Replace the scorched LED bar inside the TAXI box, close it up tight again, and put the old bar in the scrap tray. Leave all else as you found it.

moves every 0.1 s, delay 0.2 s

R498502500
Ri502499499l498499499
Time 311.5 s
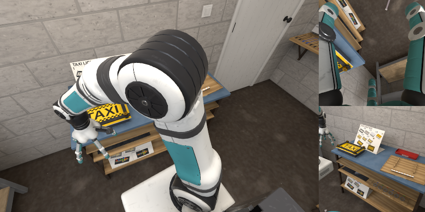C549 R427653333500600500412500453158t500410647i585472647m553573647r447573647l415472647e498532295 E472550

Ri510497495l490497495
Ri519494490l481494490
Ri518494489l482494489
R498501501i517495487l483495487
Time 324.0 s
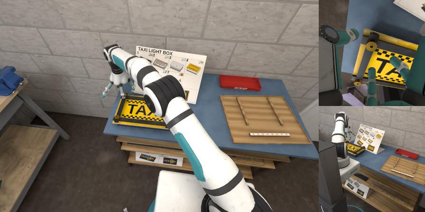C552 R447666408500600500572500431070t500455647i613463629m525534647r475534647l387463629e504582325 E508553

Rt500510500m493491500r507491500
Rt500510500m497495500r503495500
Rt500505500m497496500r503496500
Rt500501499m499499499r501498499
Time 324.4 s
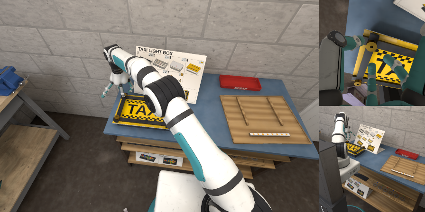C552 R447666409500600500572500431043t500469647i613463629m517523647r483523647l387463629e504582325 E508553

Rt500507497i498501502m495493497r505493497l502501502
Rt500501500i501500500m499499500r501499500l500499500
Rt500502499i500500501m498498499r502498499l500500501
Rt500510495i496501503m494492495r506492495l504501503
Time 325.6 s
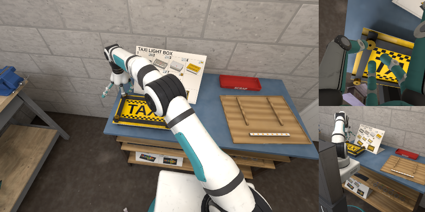C552 R448665408500600500572500431034t500475647i611464631m515520646r486520646l388463629e504580325 E508553

R501501499
R500503499
R500504499
R500504499
R500505499
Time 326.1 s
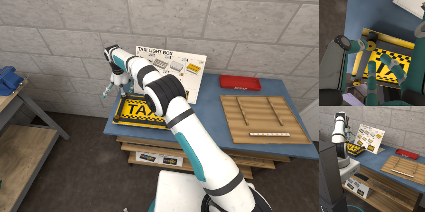C552 R448667408500600500572500431034t500475647i611464630m515520646r486520646l388463629e504581325 E508553

R500505499
R500504499
R500504499
R500504499
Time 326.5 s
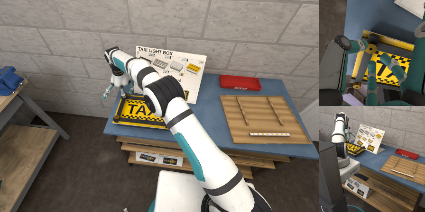C552 R448669408500600500572500431034t500475647i612464630m515520646r486520646l388463629e503583325 E508553

R500504499
R501504499
R501504498
R501504498
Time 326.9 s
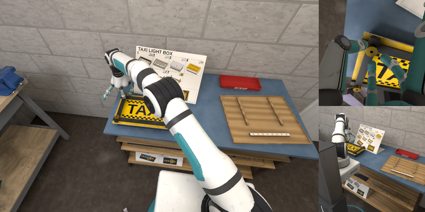C552 R447671408500600500572500431034t500475647i612464630m515520646r486520646l388463629e503584326 E508553

R501504498
R501504499
R501504499
R501504499
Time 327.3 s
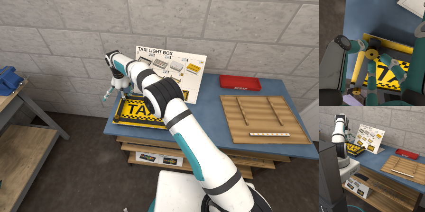C552 R447674408500600500572500431034t500475647i612464630m515520646r486520646l388463629e503585326 E508553

R501505498
R501499499
Rr499501502
hold
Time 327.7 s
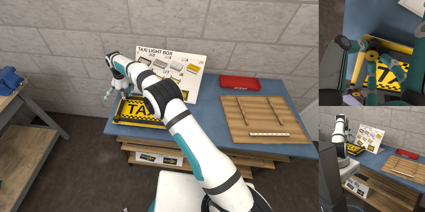C552 R447674408500600500572500431034t500475647i612464630m515520646r486520645l388463629e503586327 E508553

hold
Rr499501501
hold
Rt500501500i501500499m500499500r500499501
Rt500505500m498496500r502496500
R502499498r503496500
Rt500505500m497496500r503495500
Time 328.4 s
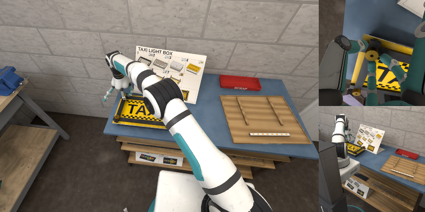C552 R447674409500600500572500431032t500477647i611464631m514519646r486519647l388463629e503585326 E508553

Rt500505500m497496500r503496500
R501499499500499500500t500505500m497496500r501500500
R501500499500498500500t500500499m497496500
R501500498501496500500t500515491i501499499m492490493r509488492l502501502
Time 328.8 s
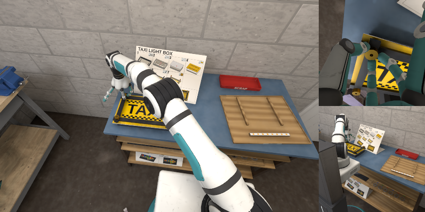C552 R447674408500600500572500431023t500481648i610464632m512515647r488516647l388463629e503585326 E508553

R501500498501494500500t500530478i499500501m484478481r517476481l504501504
R501499498500487500500t500536471i496501504m481474475r521472476l506502505
R501498498500479500500t500531477i493503506m483478481r518476481l506502505
R501498498500466500500t500531477i493502506l506502505
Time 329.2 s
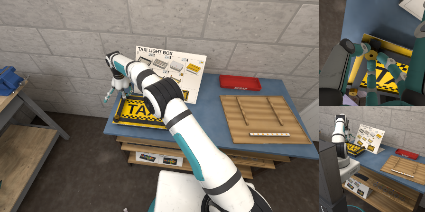C552 R447674408500600500580500439019t500483646i609464633m511513646r489514646l391464632e503585326 E508553

R501498498500454500500t500534473i494502505m481477478r520474477l506502505
R501498498500447500500t500537468m479474474r522472473l506502504
R501498498500445500500t500538466i497501502m478473472r523471471l506502504
R502498498501445500500l506502504
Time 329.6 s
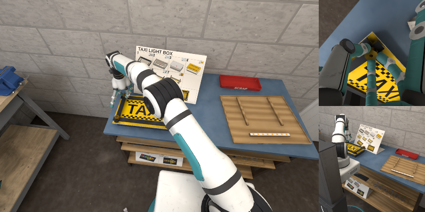C552 R447674408500600500600500497018t500483646i601467639m511513646r489514646l398467638e503585326 E508553

R502498498501446500500t500538467l507502504
R502498498500446500500i498501501r522470471
R502498498500445500500i497501502m477474472l504502502
R502498498500445500500i497501502l504502502
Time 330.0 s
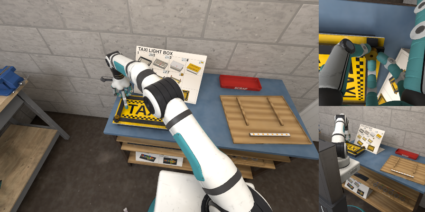C552 R447674408500600501572500570018t500484645i599468640m511513646r490515646l406469643e503584326 E508553

R503498498500446500500i497501502l504501502
R503498498500446500500
R503498499500446500500
R503498499500445499500
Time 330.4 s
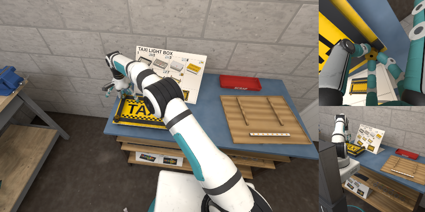C552 R447674408499600500500500600018t500484645i596469642m511513646r489515646l410471645e503584326 E508553

R503498499501445499500
R502498499501446500500
R502498500500446500500
R502498500500446500500
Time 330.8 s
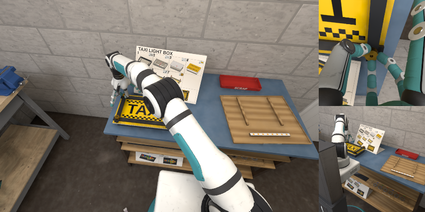C552 R447674408500600501428499569018t500484645i595469643m511513646r489515646l410471645e503584326 E508553

R502498500500446500500t500537468m476474472r523470471
R502498500501446500500
R502498500501445500500
R501498500501445500500
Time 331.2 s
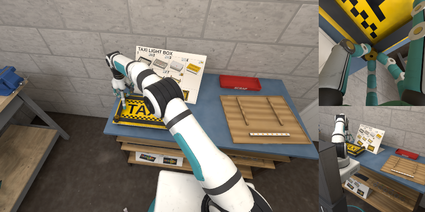C552 R447674408499600500400499497018t500484645i595469643m510513646r489515646l410471645e503584326 E508553

R501498500501446499500
R501498500501446499500
R501498500500446500500
R501498500500446500500
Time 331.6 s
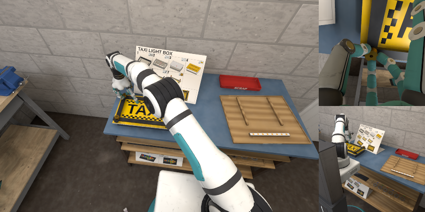C552 R447674408500600500433500426018t500484645i595469643m510513646r489514646l410471645e503584326 E508553

R500498499501446500500
R500498499501445500500
R500498499501448500500
R500498498500466500500
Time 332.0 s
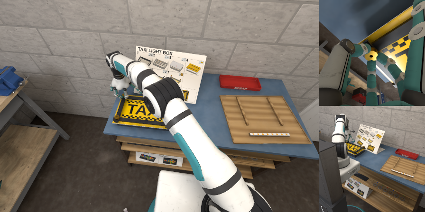C552 R447674408500600500507500400018t500484645i595469643m510513646r489514646l410471645e503585326 E508553

R501498498500487500500
hold
hold
Rt500523485m485484486r515482486
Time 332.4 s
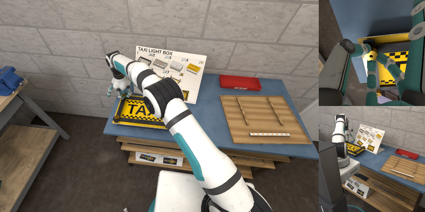C552 R448674408500600500537500407018t500483645i595469643m510513646r489514646l410471645e503585326 E508553

Rt500502499m498498499r502498499
R500498498500503500500t500499500m500501500r500501500
R500499498500509500500
R501499499500526500500t500500499m499500499r499500499
R501499499500543500500m499500499r499500500
R501499499500552500500t500498499m501502499r497502500
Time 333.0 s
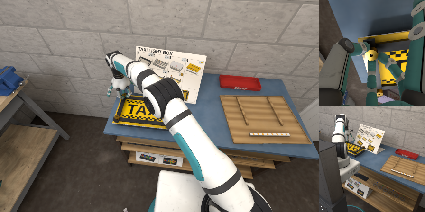C552 R447674408500600500527500404023t500481646i595469643m512515646r488516646l410471645e503585326 E508553

R501499498500553500500
R501498498500553501500m500502499
R501498499500553500500i503499498m501502500r500501500l496499498
R502499499500554500500t500499501i508497495l489497494
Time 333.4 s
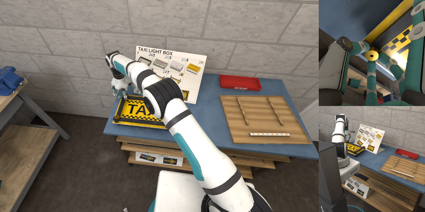C552 R447674408500600500454500411027t500479645i595469643m513517645r486518646l410471645e503584326 E508553

R501500498500554500500t500498501i512496491m501501501r500501500l487496492
R501498499500553500500i512496491m501501501l487496491
R501498499500553500500l488496491
R501499499500553500500i506498495l491497493
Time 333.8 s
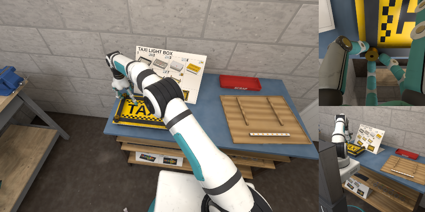C552 R447674408500600500404500471030t500477646i604466637m514519646r486519646l400467639e503585326 E508553

R501499498500553500500l494498495
R501499498500553501500i502499498l496499497
R501498499500553501500
R501498499500554500500i501500499
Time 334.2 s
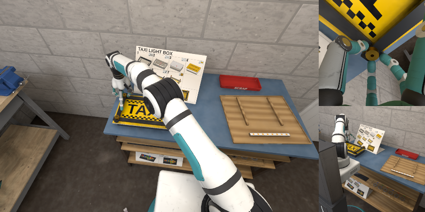C552 R447674408500600500412500547031t500477646i612464630m514519646r486519646l389464631e503584326 E508553

R501499499500554500500
R501499498500553500500
R502499498500553501500i502499498
R501498499500553501500
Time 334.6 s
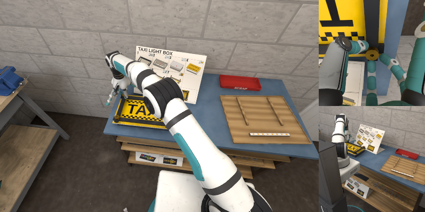C552 R447674408500600500472500596031t500477646i611464631m514519646r486519646l387464629e503585326 E508553

R501498499500553500500
R501499499500553500500i501500499
R501499498500553501500
R501499498500553501500
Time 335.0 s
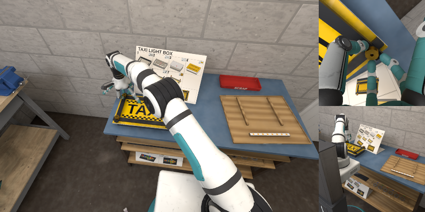C552 R447674408500600500548500588031t500477646i613463629m514519646r486519646l387464629e503585326 E508553

R501499499500553500500
R501499499500553500500
R501499498500554500500
R501498498500554501500i502499498
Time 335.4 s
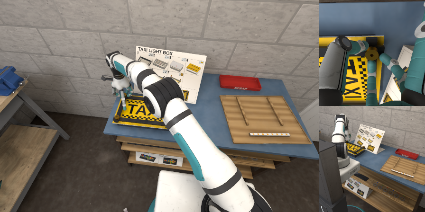C552 R447674408500600500596500528031t500477646i611464631m514519646r486519646l387464629e503585326 E508553

R501498499500553501500
R501498499500553500500
R501499498500539500500
R501499498500518500500
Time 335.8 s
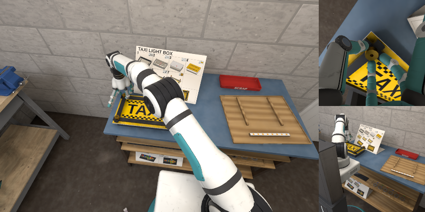C552 R447674408499600500587501451031t500477646i613463629m514519646r486519646l387464629e503584326 E508553

hold
hold
Rr500501500
Rt500503500m498498500r502498500
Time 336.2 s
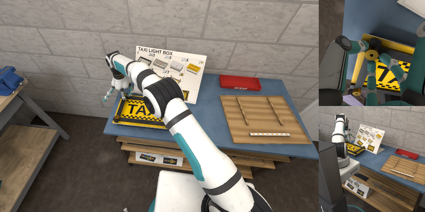C552 R447674408500600500572500430031t500477646i613463629m514519646r486519646l387464629e503584326 E508553

R501499499500499500500t500504500m497497500r503497500
R501499499500498500500m497496500
R501498499500496500500t500504500m497496500r503497500
R501498499500490500500t500499500r502497500
R501499498500482500500t500502499i499500501m499498499r501498499
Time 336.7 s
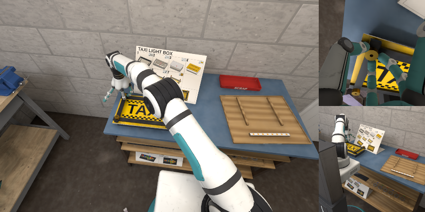C552 R447674408500600500574500432024t500480646i613463629m511516647r488516646l387464629e503585326 E508553

R501499498501468500500t500507496i497501503m497494496r504495496l503501502
R501499499501455500500t500513494i494502506m495491494r507493495l506502505
R501498499500449500500t500513493i493503507m495491494l506502505
R501498499500448500500i493503506m494491495l506502505
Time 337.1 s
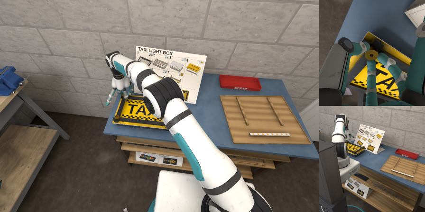C552 R447674408500600501596500471021t500481646i610464632m510515646r489514646l390465632e503584326 E508553

R501498499500448500500i493502505l506502505
R502498498500448500500i495501504r507493495l506502504
R502498498500447500500t500511494l506502504
R501498499500447500500m494490494l507502504
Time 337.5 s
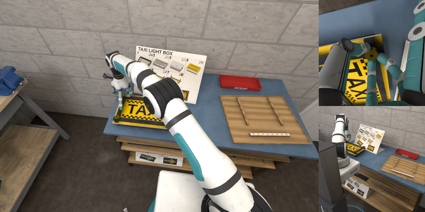C552 R447674408500600500589500546021t500481646i599467640m510515646r489515646l397467638e503584326 E508553

R501498499500448500500l507502504
R501498499500448500500l507502504
R502498498500448500500m494490494l507502503
R502498498500448500500
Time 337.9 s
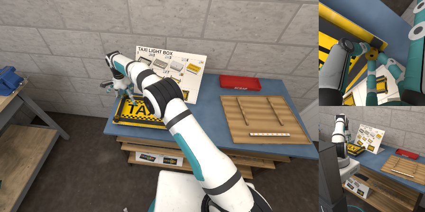C552 R447674408500600500531500595021t500481646i600467640m511515646r489515646l406469642e503585326 E508553

R501498499501448500500
R501498499501447500500
R501498498500447500500
R501498498500448500500
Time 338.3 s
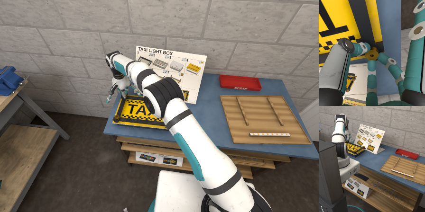C552 R447674408500600501455499589021t500482646i600467640m511515646r489515646l411471644e503584326 E508553

R502498499500448500500
R502498499501448500500
R502498498501448499500
R501498498501448499500
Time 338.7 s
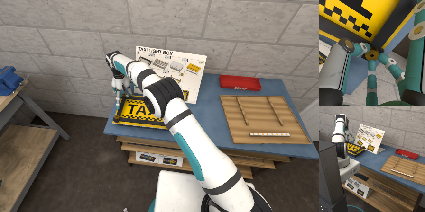C552 R447674408499600500406499533021t500482646i600467640m511515646r489515646l411471644e503584326 E508553

R501498499500448500500
R501498499500447500500
R502498499500447500500
R502498499501448500500
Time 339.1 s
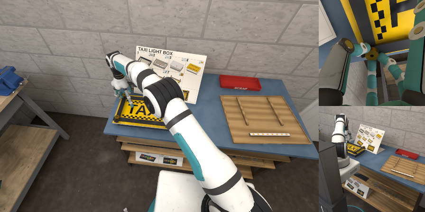C552 R447674408499600500410500457021t500482645i600467640m511515646r489515646l411471644e503584326 E508553

R501498499501448500500
R501498498501448499500
R501498499500448499500
R501498499500448500500
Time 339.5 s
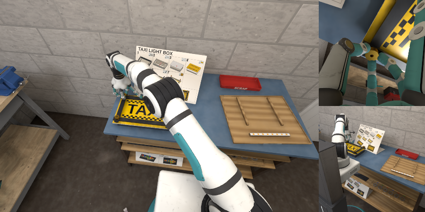C552 R447674408500600500465500406021t500482645i600467640m511515646r489515646l411471644e503584326 E508553

R502498499500448500500
R502498499501461500500
R501498499501482500500
hold
